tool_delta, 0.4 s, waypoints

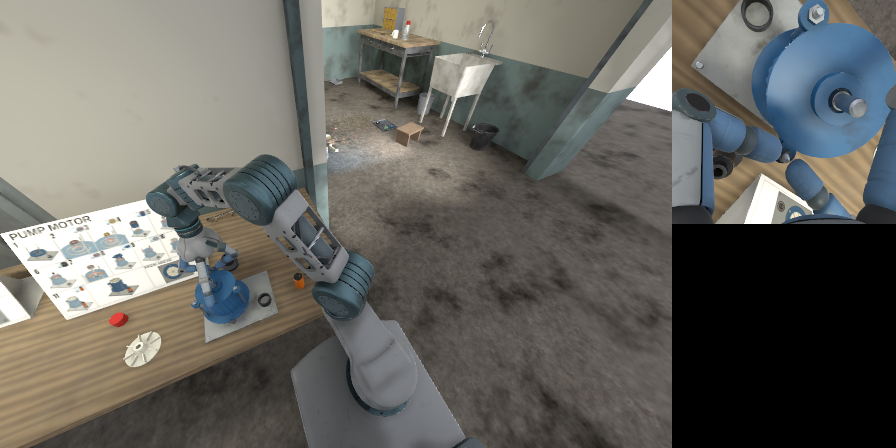R -366 601 350, 7 98 -18, -93 0 -36, 12, tips 0 -16 128, 124 0 138, 0 15 127, -124 0 138. Base. Camera 733, 0 74 67, 100 0 0

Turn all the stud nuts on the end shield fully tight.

R502500499500500500499t500500500i500500500m500500500r500500500
